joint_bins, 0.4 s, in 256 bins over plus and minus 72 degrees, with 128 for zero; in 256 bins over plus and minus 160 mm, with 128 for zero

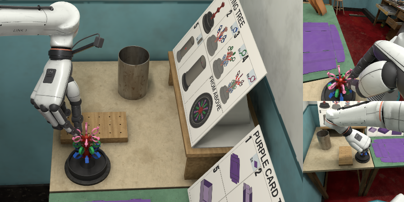R joints -12 20 95 -69 121 136, 535 -55 145, 19 -35 -92, -89 -45 -2, 0, tips 22 60 176, 24 74 178, 9 64 89, -15 61 79, -31 60 72. Torso joints 455. Base. Camera 134 -906 1157, 44 57 -69, 83 -56 6

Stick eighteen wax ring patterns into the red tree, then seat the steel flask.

128 128 128 128 128 128 0 128 126 129 127 130 129 128 128 128 128 128 128 128 128 128 128 128 128 128
